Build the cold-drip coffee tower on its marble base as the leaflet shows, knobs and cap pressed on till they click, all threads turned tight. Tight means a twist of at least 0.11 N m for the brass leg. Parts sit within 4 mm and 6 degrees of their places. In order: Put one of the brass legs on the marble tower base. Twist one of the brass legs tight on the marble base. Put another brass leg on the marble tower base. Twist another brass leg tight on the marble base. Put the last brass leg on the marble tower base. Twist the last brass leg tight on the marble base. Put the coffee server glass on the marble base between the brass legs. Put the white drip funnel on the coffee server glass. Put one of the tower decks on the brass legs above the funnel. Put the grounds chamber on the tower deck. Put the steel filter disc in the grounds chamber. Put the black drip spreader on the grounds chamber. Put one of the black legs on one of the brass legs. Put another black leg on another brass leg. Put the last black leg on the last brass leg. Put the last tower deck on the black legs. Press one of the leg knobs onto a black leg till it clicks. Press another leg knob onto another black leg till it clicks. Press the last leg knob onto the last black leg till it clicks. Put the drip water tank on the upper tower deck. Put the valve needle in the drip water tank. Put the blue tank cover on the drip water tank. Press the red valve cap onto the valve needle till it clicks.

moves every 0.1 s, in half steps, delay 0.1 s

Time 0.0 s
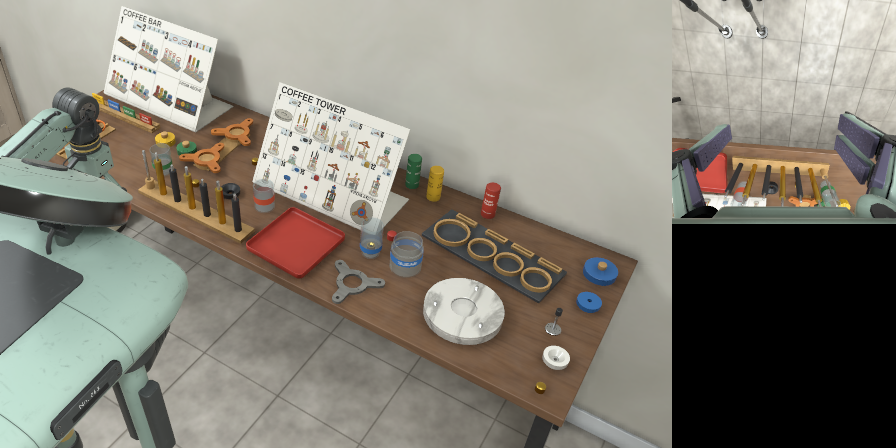C541 R372753554500600500412500547120e332718477

hold
R500494500
R500482500e500482500
R500470500e500468500
R500468500e498466499
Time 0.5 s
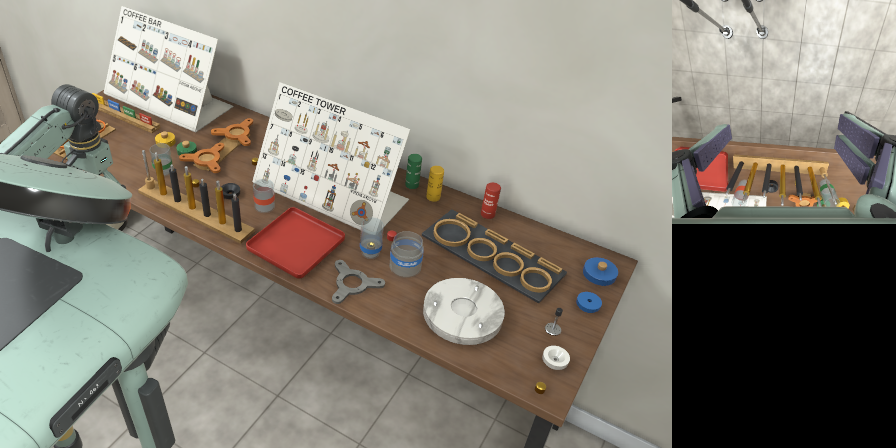C541 R372749554500600500412500547120e332714477

R500480500e500478500
hold
hold
hold
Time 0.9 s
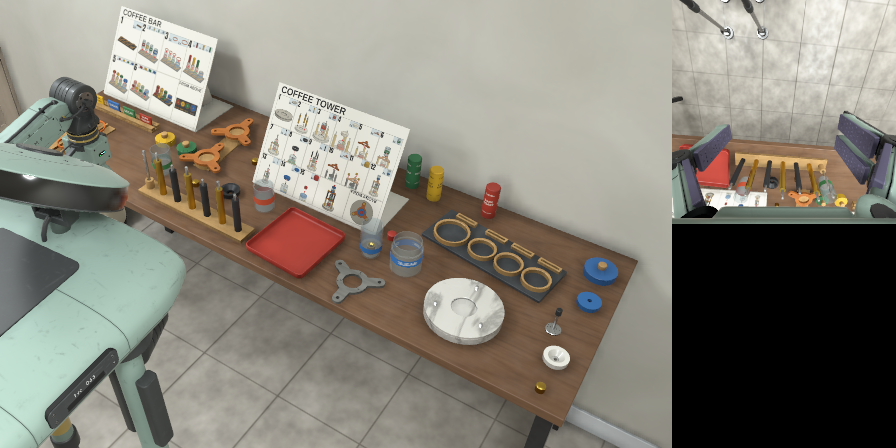C541 R372747554500600500412500547120e332712477

hold
hold
R510500508500498500460
R521500518500494500460
R540502537500486500460
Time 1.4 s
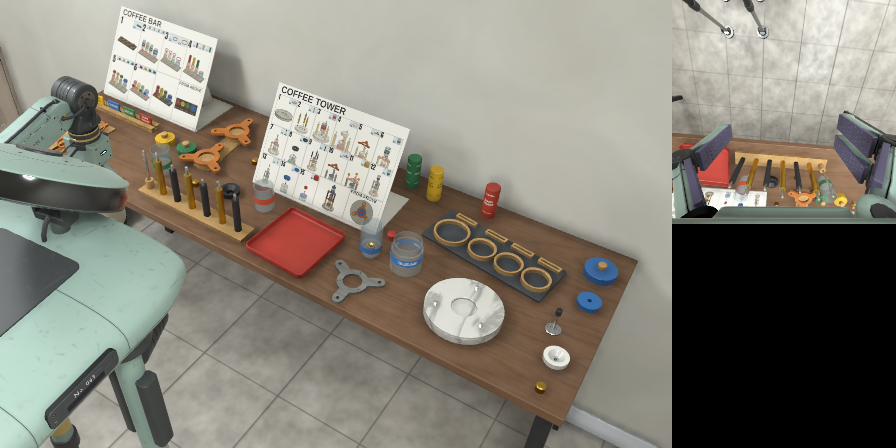C541 R374747556500600500411500546113e333711479

R559502551500478500460e528494566
R572502562500470500460e535502584
R576502568500466500460
R574504567502464501460
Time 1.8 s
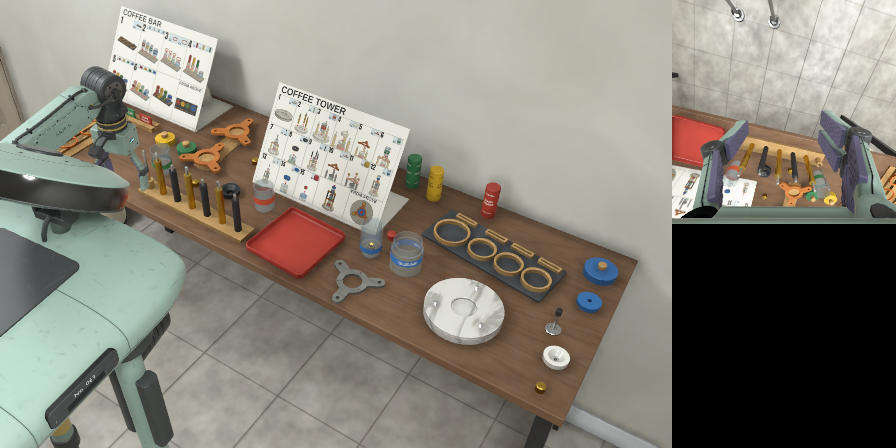C541 R387747566500600499404500529083e338711491

R572502562502464501460e549502573
R572502562502462501500e551512574
R570504561502462501500e557506570
R570506561503462499500e562496561
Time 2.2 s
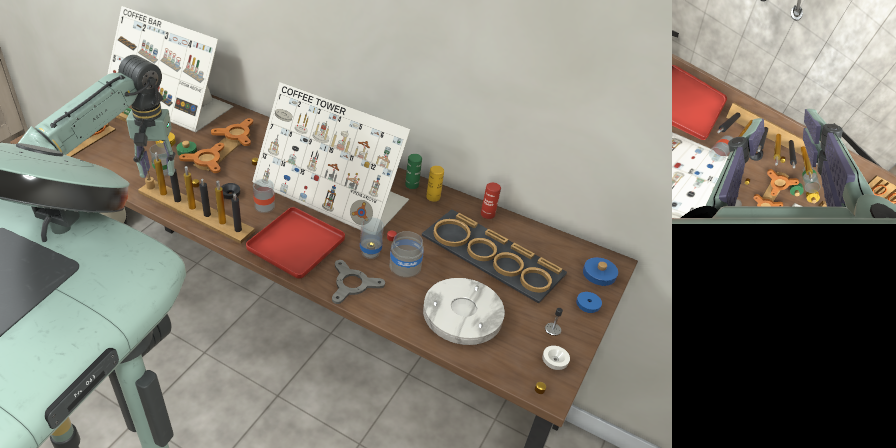C541 R402748580500600499400500502046e350711508

R571508564503462499500e566494556
R573514565502462501500e572498556
R574520567502462501500e578504558
R571530564503466499500e573512552
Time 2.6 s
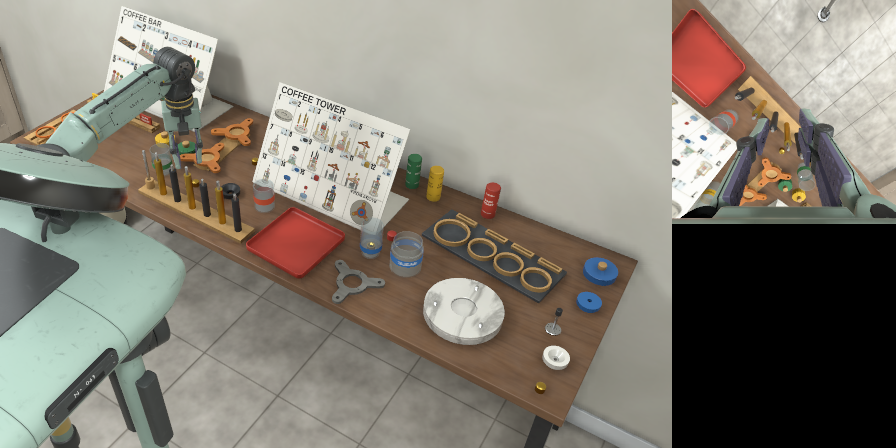C541 R420751595500600499404499471038e369711525

R567538558503472499500e567518546
R549546544502480501500e548522533
R530550529502488501500
R514542515
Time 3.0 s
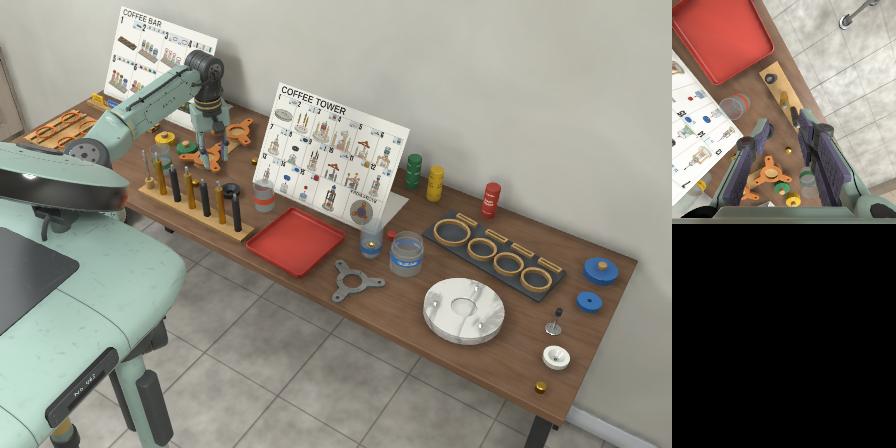C541 R431759605500600499410499456038e379714532

R506528506503498499500
R501516503
R498508499
hold
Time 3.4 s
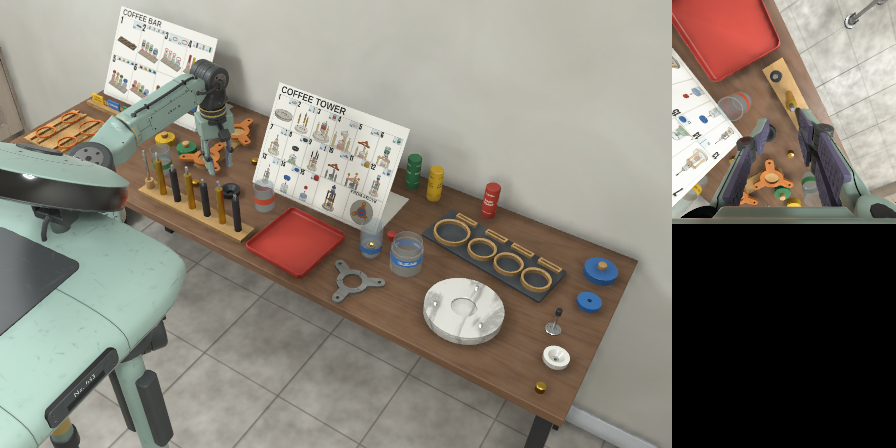C541 R432764606500600500411500455038e380717533

hold
hold
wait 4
R496510492
R494522485
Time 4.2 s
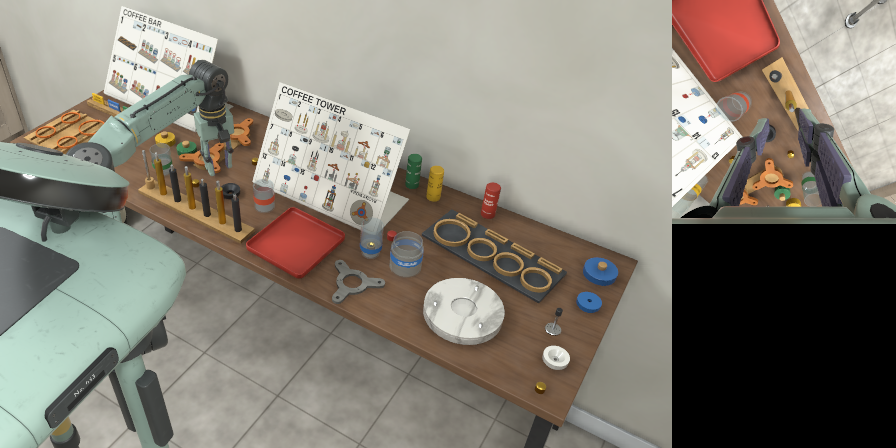C541 R432765605500600500411500455038e379718533

R493546483
R494570485e474524496
R496576492e483526501
R499566497e489528503
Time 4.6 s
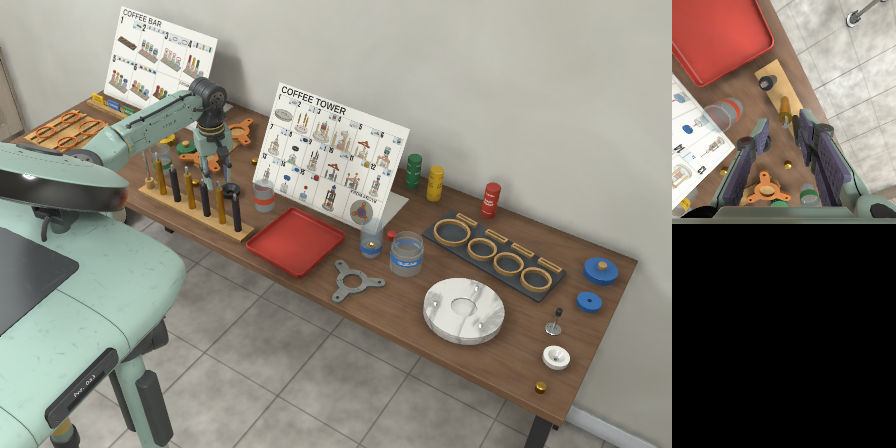C541 R430778602500600500411500455038e374722532

R500546500
R500528500500500500474
R500514500
R500508500
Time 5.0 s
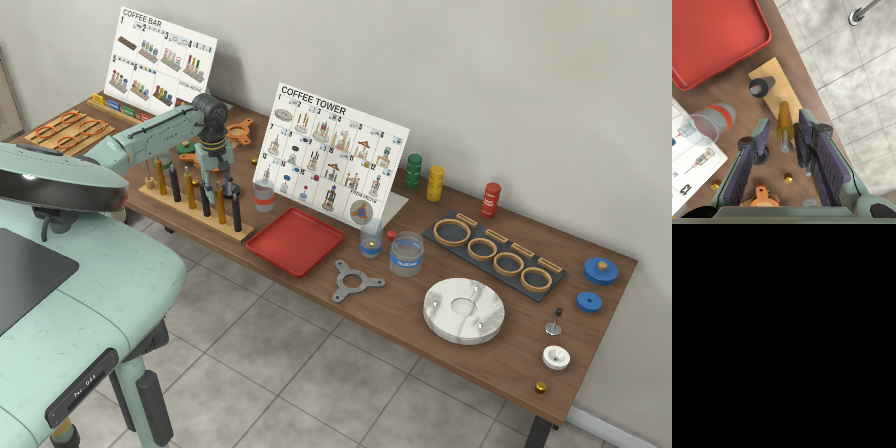C541 R430785602500600500411500455031e373726533

hold
hold
hold
R500484500
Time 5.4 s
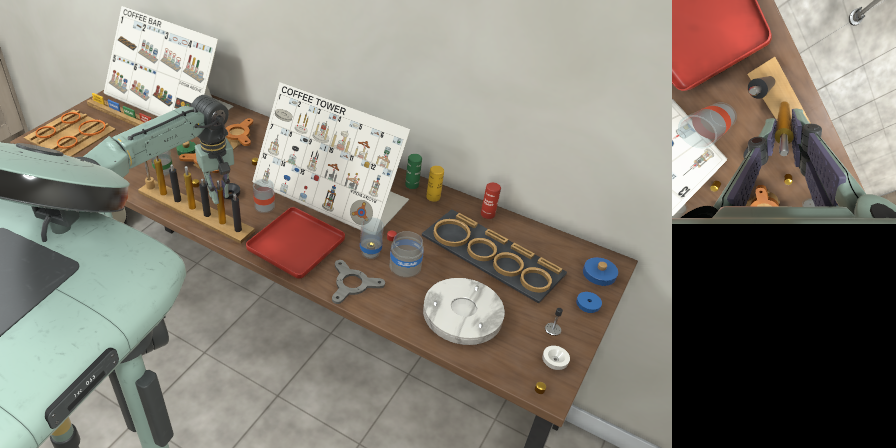C541 R430786602500600500411500455019e373726533

R500468500
R500460500
R500464500
R500476500
